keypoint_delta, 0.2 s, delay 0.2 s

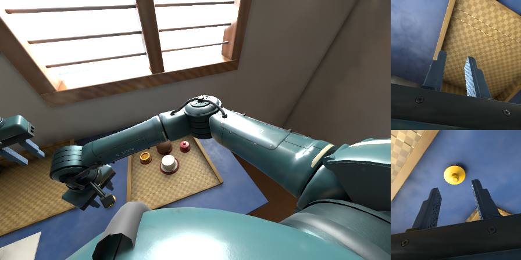R -292 470 173, -16 99 5, -37 -1 -93, 46. L -476 353 237, 0 100 1, -80 1 -60, 28. Base. Camera 536, 0 71 70, 100 0 0

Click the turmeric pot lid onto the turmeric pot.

R495539504484499458517500542 L500500500 B500500500
